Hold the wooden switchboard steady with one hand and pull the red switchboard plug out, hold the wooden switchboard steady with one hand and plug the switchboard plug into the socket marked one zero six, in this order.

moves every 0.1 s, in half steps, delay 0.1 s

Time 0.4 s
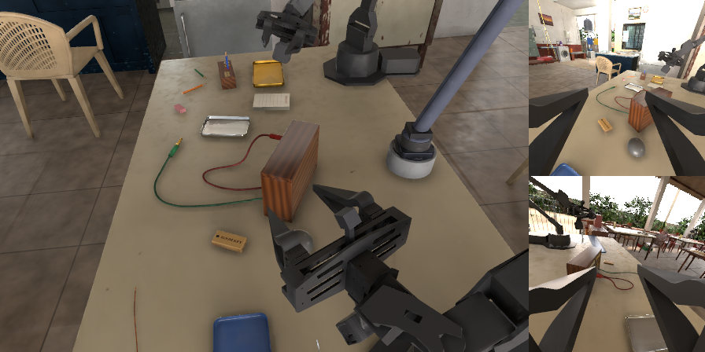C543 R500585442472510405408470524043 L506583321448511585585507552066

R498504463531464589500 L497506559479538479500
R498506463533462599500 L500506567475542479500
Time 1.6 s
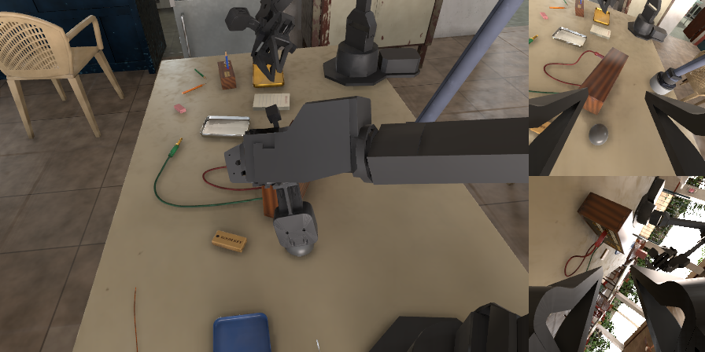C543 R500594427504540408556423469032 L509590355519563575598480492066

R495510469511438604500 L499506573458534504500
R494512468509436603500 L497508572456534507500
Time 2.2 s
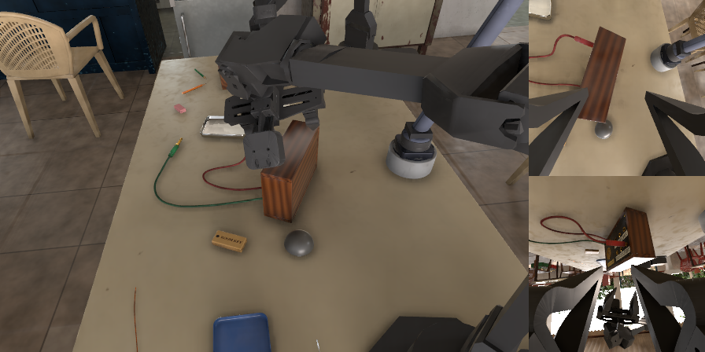C543 R500600421512554417599492509032 L509594371532585541594476476066

R494516463503434589500 L493512550462524532500
R494516463502438581500 L493512541468522533500
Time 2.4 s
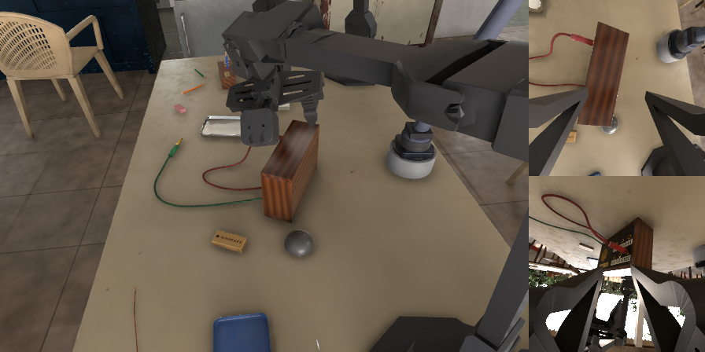C543 R500603418513560421591524534032 L509596376527593524593480471066

R493516465502444572500 L492512534474518534500
R495514466501448565500 L491512527479516532500
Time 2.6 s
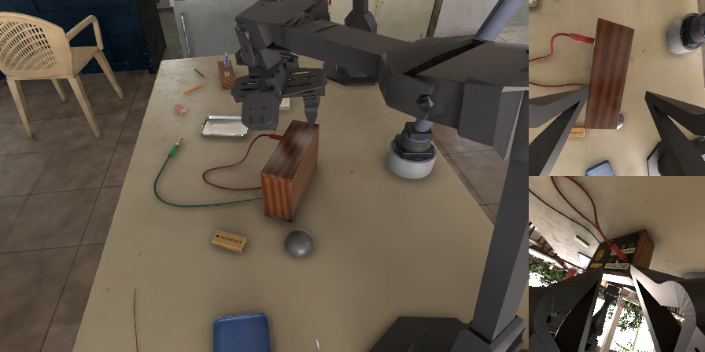C543 R500606416513564425576543550032 L509598379520597513593485466066

R493510470499454555500 L491514518483514530500
R495508470498460548500 L495516511487512527500
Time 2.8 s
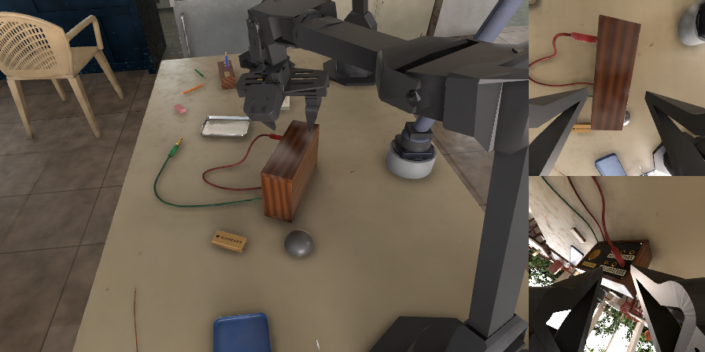C543 R500608414513567427559554560032 L508600381512599506592491463066

R495506475499466542500 L495512506490508524500
R494502477498472535500 L495506506495506520500
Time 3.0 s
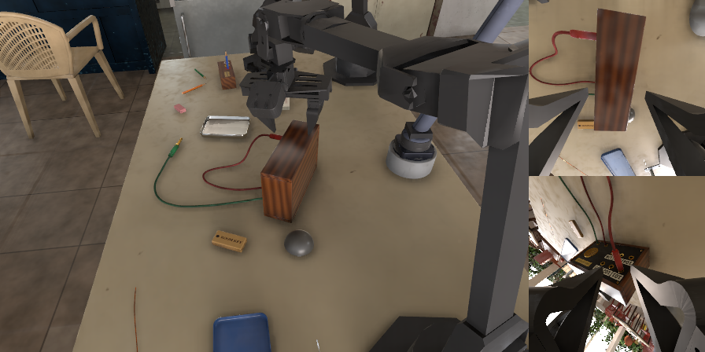C543 R500610412513569429544560567032 L508602381506600501592495460066

R495496479498480526500 L496504503497506514500
R492492485498488517500
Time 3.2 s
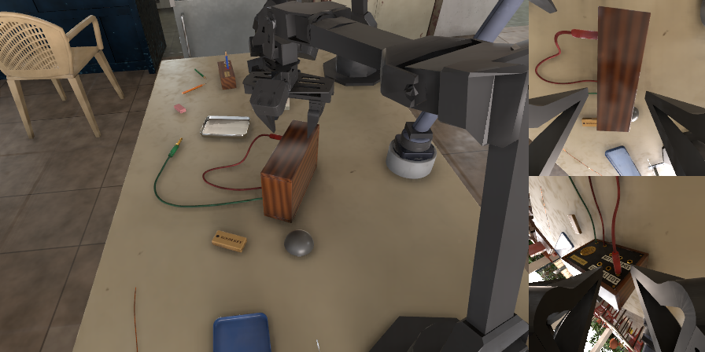C543 R500611411512571430533563570032 L508603382501600499591499459066

hold
R494486490 L499494502
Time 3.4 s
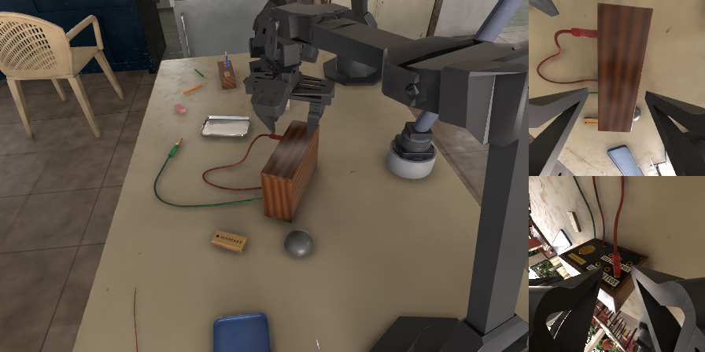C543 R499612410512572431528564571032 L508603382499600499591501458066

hold
hold
R496488482495500502500 L503492499507502504500
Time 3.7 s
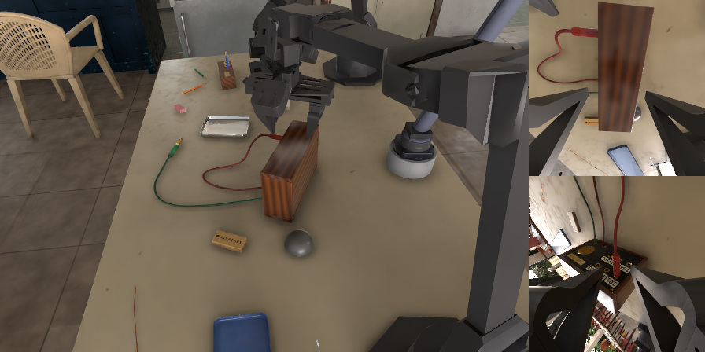C543 R499612410512572431528564572032 L507604382498600499591501458066

R495496473495502502500 L503494495510504503500
R496504467 L503500495512504504500
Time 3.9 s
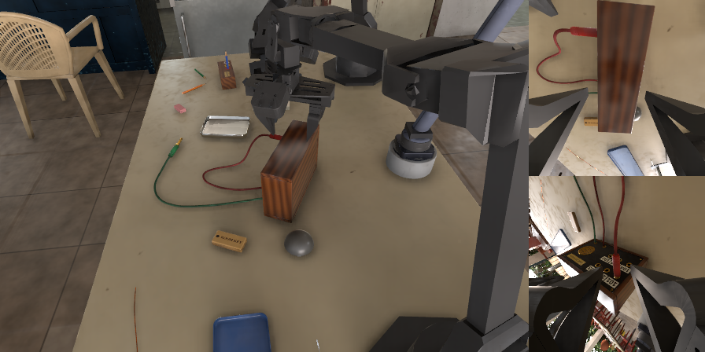C543 R499613410512572431528564572032 L508605381498600499591501458066

R498508463 L502502496
R498508463 L499514497
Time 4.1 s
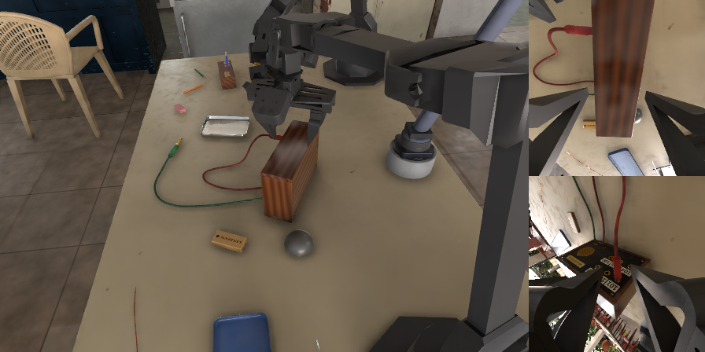C543 R499614408512571431529564571032 L508607381498600500590501456066

R496508467 L496526498504502502500
R495504469 L496524500
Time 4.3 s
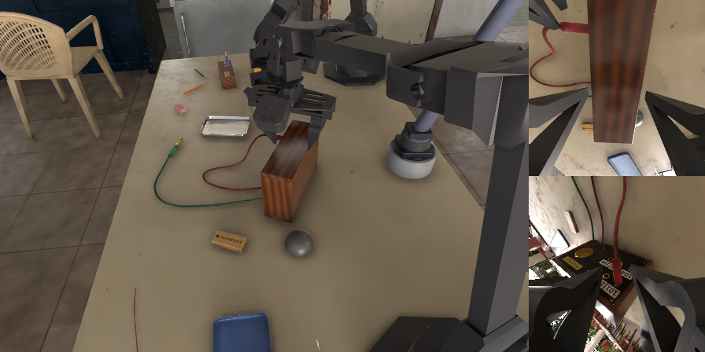C543 R500617406512572431529564571032 L508610381498600501590502456066

R495502470 L495522502
R495500470 L496524503
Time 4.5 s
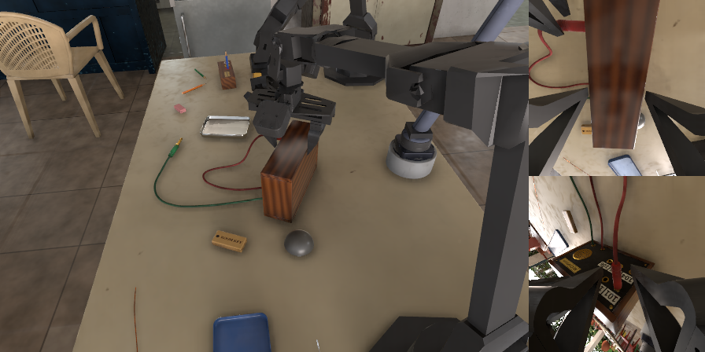C543 R500618405512572431529564571032 L508611381498600501590502455066

R495498475 L496522503
R495492479 L497518501
